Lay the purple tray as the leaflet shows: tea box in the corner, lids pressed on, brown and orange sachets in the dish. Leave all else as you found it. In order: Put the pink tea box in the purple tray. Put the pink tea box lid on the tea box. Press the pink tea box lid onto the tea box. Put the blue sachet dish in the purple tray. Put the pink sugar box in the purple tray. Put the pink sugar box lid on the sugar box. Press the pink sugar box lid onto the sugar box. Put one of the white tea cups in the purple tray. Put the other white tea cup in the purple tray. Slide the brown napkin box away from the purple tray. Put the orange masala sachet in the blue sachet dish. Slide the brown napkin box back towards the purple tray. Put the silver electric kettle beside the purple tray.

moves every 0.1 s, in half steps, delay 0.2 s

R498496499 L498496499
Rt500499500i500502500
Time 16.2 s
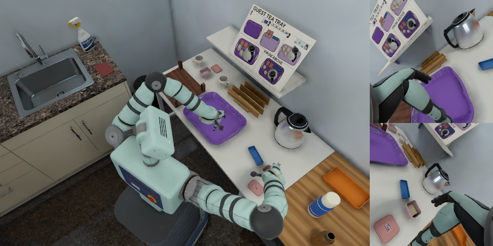C556 R580781357500600500558500581081t513490603i518589604m503590605e543690286 L525774431500600500442500419081t513510603i518411604m503411605e453684425

Rt500493497i500508496m500505498
Rt500487493i500511494m500512494 L496498501
Rt499483489i500517488m500516489
Rt500486489i500516489m500515489
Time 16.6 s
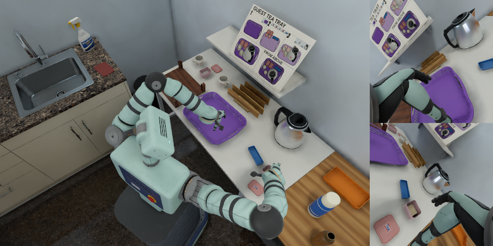C556 R580781356500600500558500581081t512486602i518592603m503592604e542690286 L525774430500600500442500419081t513510603i518411604m503411605e453684425

Rt500491492i500511491m500511491
Ri500506494m500506495
hold
hold
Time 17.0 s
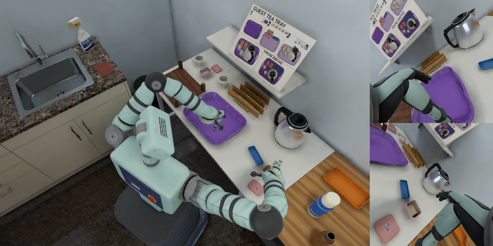C556 R580781356500600500558500581081t512470590i518609592m503610592e542690286 L525774431500600500442500419081t513510603i518411604m503411605e453685425

Lt500501500i500498500
Lt500507497i500492496m500495498
Lt500513493i500486493m500489494
Lt499516489i500482487m500483488
Lt499514489m500487490
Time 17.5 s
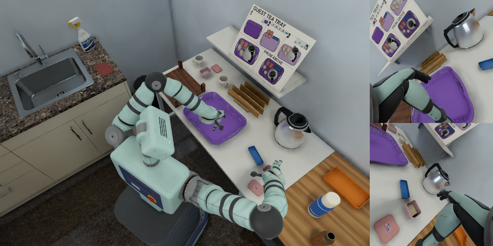C556 R580781356500600500558500581081t512469589i518610589m503611591e542690286 L525774431500600500442500419081t513514602i518408603m503408604e453685425

Lt499509492i500491492m500491493
Li500495496m500494496
Lt501502498m500496497
Ri500499501m500499501 Li500501501m500499500
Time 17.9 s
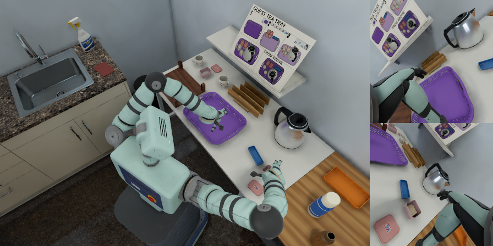C556 R580781356500600500558500581081t512469589i518610589m503611591e542690286 L525774431500600500442500419081t512530590i518391591m503392593e453685425

Rt500506505i500494505m500494505 L501488504t501495505i500508506m500507506
Rt500510508i500488509m500488509 L506474513t500490508i500514509m500512509
Rt500511508i500488509m500488509 L517450530t500489508i500514509m500513509
Rt500508505i500489507m500489507 L532424549t500492506i500512508m500513508
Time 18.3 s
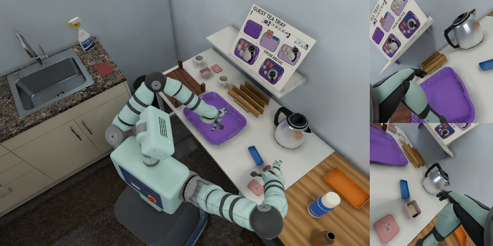C556 R580781356500600500558500581081t512471592i518607592m503608594e542690286 L525773431500600500442500418081t513529592i518395594m503394595e453684425

R496498501t500505503i500495503m500494503 L538410557t500495503i500510506m500513505
Rt500503502i500497502m500497502 L539406561t500496502i500506503m500506503
Ri500500501m500499500 L532422551t500495502i500507502m500505501
Rt500500499i500494502m500496501 L520446532t500493504m500504501
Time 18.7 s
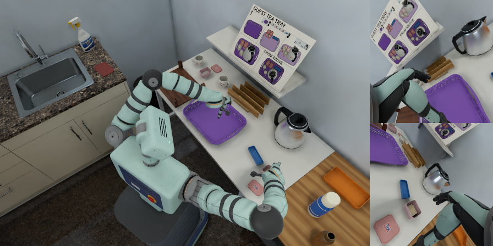C556 R580781357500600500558500581081t513482599i518595600m503595602e543690286 L533756442500600500442499418081t513518599i518409604m503410604e450683428

Rt500496497i500499500m500499500 L509470516t500492503
Rt500502501i500499500m500501500 Lt500497501m500501500
Rt500510504i500495502m500498501 Lt500492501i500503500m500504500
Rt501521506i500486504m500493501 Lt500497501i500496499m500501500
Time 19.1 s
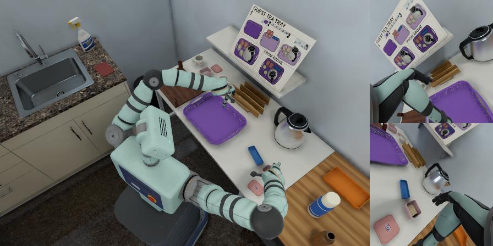C556 R580781357500600500558500581081t513481598i518592602m503593602e543690286 L538747449500600500442500419081t513510603i518418606m503414605e450685429

Rt501527505i499482504m500490501
Rt500495499i500507498m500503500 Lm500498500
Rt500485496m500507499 L498496499m500499500
hold
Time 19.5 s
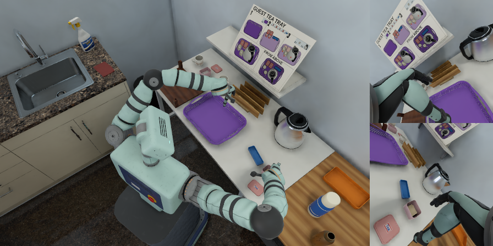C556 R580781357500600500558500581067t513503605i517578606m503586603e543690286 L537747449500600500442500419079t513507604i518416606m503415605e450685429

Ri500505498
hold
R496496499
R493494498 L494494500
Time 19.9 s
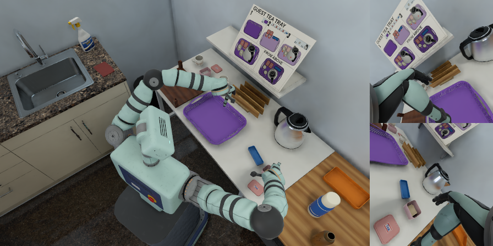C556 R580781357500600500558500581081t513485601i518594602m503594602e543690286 L538747449500600500442500419080t513507604i518414605m503415605e450685429

hold
R496494499
hold
hold
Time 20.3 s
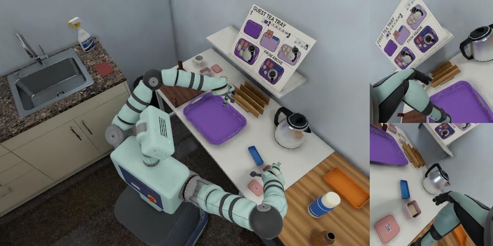C556 R579781356500600500558500581081t513485600i518594602m503594602e542689286 L537746449500600500442500419080t513507604i518414605m503415605e450684429

hold
B502504498
B506511494
B511519489
L490498509499500498500 B516527484
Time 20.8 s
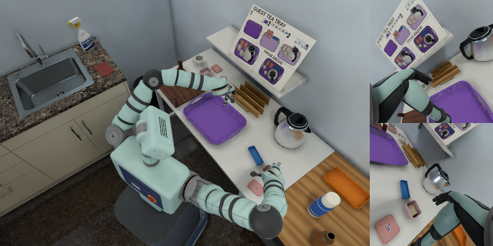C556 R579781356500600500558500581081t513485600i518594602m503594602e541689287 L537746449500600500442500419080t513507604i518414605m503415605e450685430

B520535480
B524542477
L496498501 B528547474
B530551471
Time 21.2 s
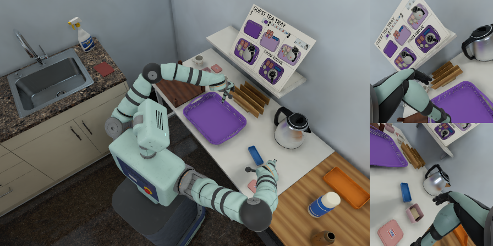C556 R574781362500600500562500578081t513485600i518594602m503594602e533689294 L536746456500600500438500421080t513507604i518414605m503415605e448684442

B532554469
B534556467
B535558467
B534558467
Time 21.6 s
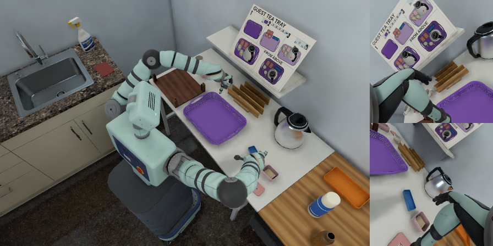C556 R565781375500600500569500573081t513485600i518594602m503594602e518689310 L535746472500600500431500427080t513507604i518414605m503415605e446684464

B533556468
B532554469
B530551471
B527545474
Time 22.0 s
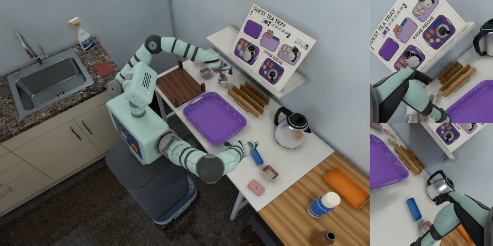C556 R555780390500600500576500565081t513485600i518594602m503594602e503689330 L536746490500600500424500434080t513507604i518414605m503415605e447684491

B523539478
B519533481
B515526485
B510517490
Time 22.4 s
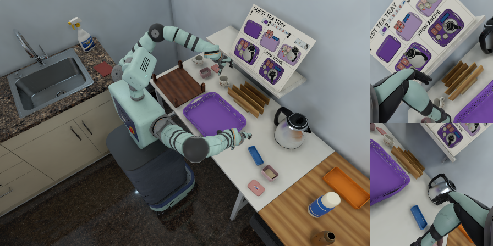C556 R549780403500600500581500559081t513485600i518594602m503594602e492689347 L538746504500600500419500441080t513507604i518414605m503415605e449684511

B505509495
hold
hold
hold
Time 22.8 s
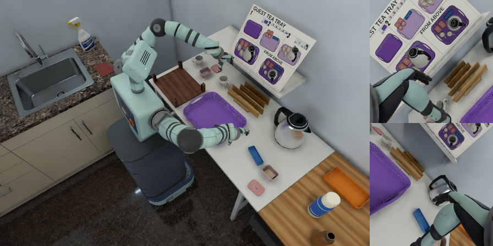C556 R547780408500600500583500556081t513485600i518594602m503594602e488689354 L539746509500600500417500444080t513507604i518414605m503415605e451684520

hold
hold
hold
hold
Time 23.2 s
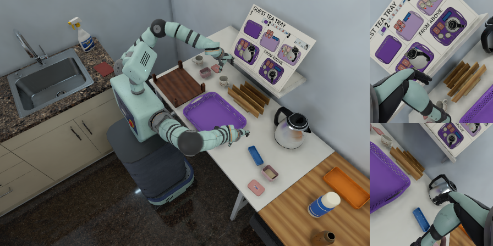C556 R547781406500600500583500556081t513485600i518594602m503594602e488689354 L539746507500600500417500444080t513507604i518414605m503415605e451684520

hold
hold
R507504494500510500500
R519512486500522500500
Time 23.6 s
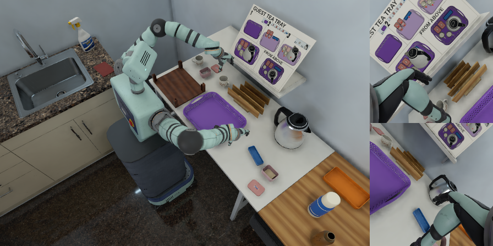C556 R547781407500600500583500556081t513485600i518594602m503594602e488689354 L539746508500600500417500444080t513507604i518414605m503415605e451684520

R540522473500540500500
R557532462500558500500
R568540454499570498500
R575542450499576498500
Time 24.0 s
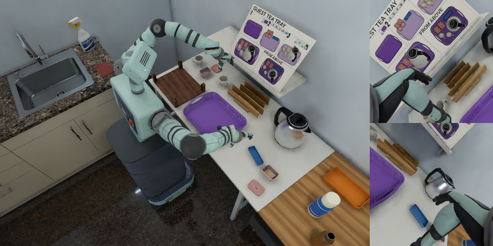C556 R552784404499600500591501541081t513485600i518594602m503594602e491695351 L539746508500600500417500444080t513507604i518414605m503415605e451684520

R579544449498578499500
R580548447498578499500
R578546447498576499500
R574544448498576499500
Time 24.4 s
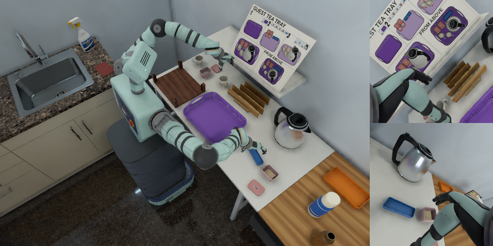C556 R569794393499600501599501487081t513485600i517594602m503594602e503711348 L539746508500600500417500444080t513507604i518414605m503415605e451684520

R569542452497574497500
R561538459499566496500
R542526473499548498500
R524514482498530499500
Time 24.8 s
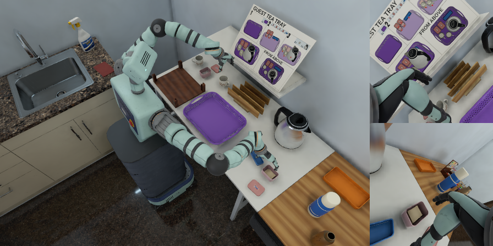C556 R586805381499600501576501435081t513485600i517594602m503594602e514733351 L539746508500600500417500444080t513507604i518414605m503415605e451684520

R510504491498514499500
hold
hold
hold
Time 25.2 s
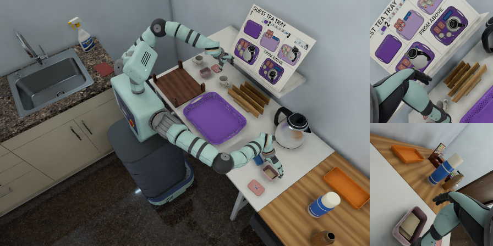C556 R593809377500600500557500418081t513485600i517594602m503594602e519742356 L539746508500600500417500444080t513507604i518414605m503415605e450684520

hold
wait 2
R498494501
hold
hold
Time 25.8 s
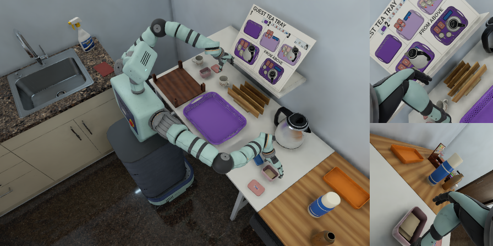C556 R593809377500600500557500418081t513485600i517594602m503594602e520742356 L539746508500600500417500444080t513507604i518414605m503415605e450684520

R498496501
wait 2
R498506501
R496520501
R496536501
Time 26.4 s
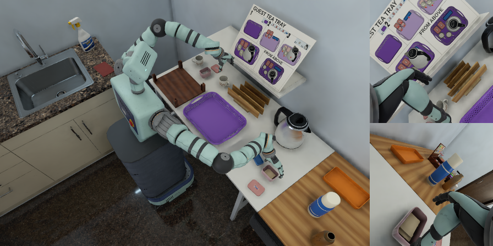C556 R593809377500600500557500418081t513485600i517594602m503594602e520742357 L539746508500600500417500444080t513507604i518414605m503415605e450684520

R498548501
R498542501
R496530501
R496520501
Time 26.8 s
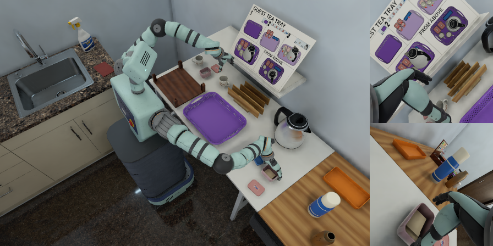C556 R594819377500600500557500418081t513485600i517594602m503594602e520747358 L539746508500600500417500444080t513507604i518414605m503415605e450684520

R498514501
R496506501
R496500501
hold
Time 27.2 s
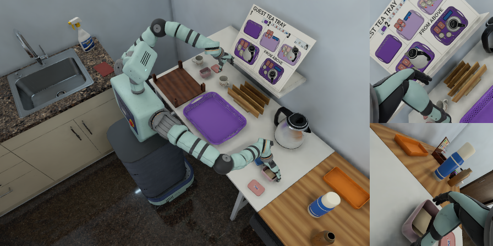C556 R593824377500600500557500418081t513485600i517594602m503594602e521750359 L539746508500600500417500444080t513507604i518414605m503415605e450684520

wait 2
Rt500504503i500493503m500495503
Rt500509504i500488504m500490503
Rt500511504i500488503m500488502
Rt500511502i500492501m500489501
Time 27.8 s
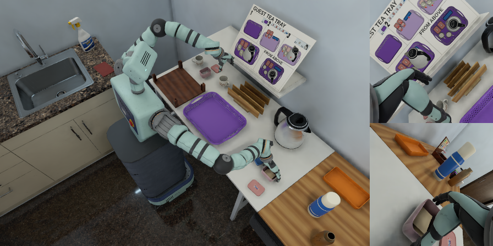C556 R593824377500600500557500418081t513485601i517593602m503594603e521751359 L539746508500600500417500444080t513507604i518414605m503415605e450684520

Rt500503500i500498500m500495500
Rt500497499i500497501m500499500
Rt500503501i500494501m500498500
Rt500510502i500491501m500497500
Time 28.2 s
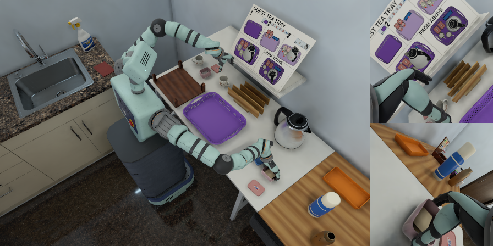C556 R593824377500600500557500418078t513493604i517583605m503583605e521751359 L539746508500600500417500444080t513507604i518414605m503415605e450684520

R498486501t500513503m500496500
R498472501t500515504i500488501m500491500
R493454506t500517504i500487501
R488438514500498500500e500462494
